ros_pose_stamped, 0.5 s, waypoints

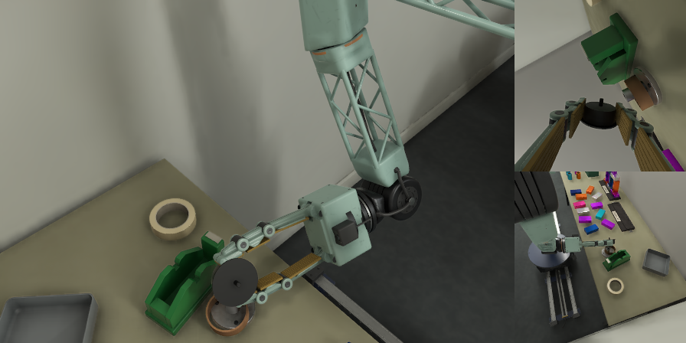R 548 433 105, 20 98 0, -57 12 -82, 62. Camera 241 676 742, 51 -48 -71, -69 -73 0
pose: {position: {x: 0.5476, y: 0.4328, z: 0.1049}, orientation: {x: -0.647, y: 0.281, z: 0.146, w: 0.694}}
gripper: {position: 0.0621}

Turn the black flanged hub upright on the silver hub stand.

pose: {position: {x: 0.5474, y: 0.4328, z: 0.1047}, orientation: {x: -0.703, y: -0.005, z: -0.145, w: 0.696}}
gripper: {position: 0.0582}
